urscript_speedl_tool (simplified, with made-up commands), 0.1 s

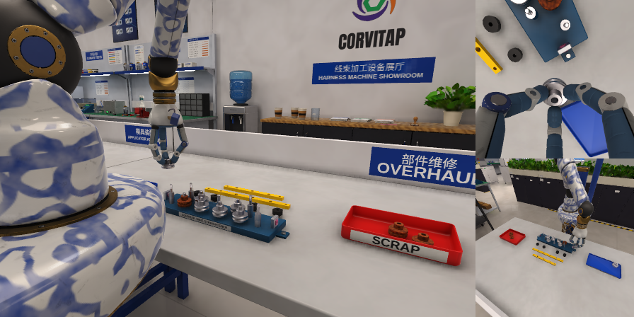R -194 173 763, -1 100 1, -100 -1 3, 21, tips 0 -17 146, 17 10 146, -16 9 146. Base. Camera 1111, 0 22 98, 100 0 0

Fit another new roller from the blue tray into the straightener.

speedl(in_tool([0.162, -0.227, 0.007, 0.00, 0.00, 0.00]), a=5)
rq_move(243)
set_thumb([0.000, 0.000, 0.000])
set_index([0.000, 0.000, 0.000])
set_middle([0.000, 0.000, 0.000])
set_base([0.000, 0.000, 0.00])
